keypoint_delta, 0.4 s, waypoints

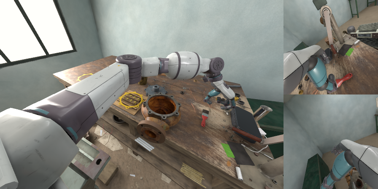R 727 29 80, 65 52 55, 64 0 -77, 119, tips 21 -14 152, 30 130 154, 6 130 155. L 456 417 417, -1 100 0, -80 -1 59, 29, tips 24 -24 133, 25 -92 135, 8 -54 93. Base. Head 32 38. Camera 570, 0 61 79, 100 0 0

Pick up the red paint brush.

R500501500500500500500500500t500500500i500500500m500500500 L529616543497501505504501500t500500500i500500500m500500500 B500500500
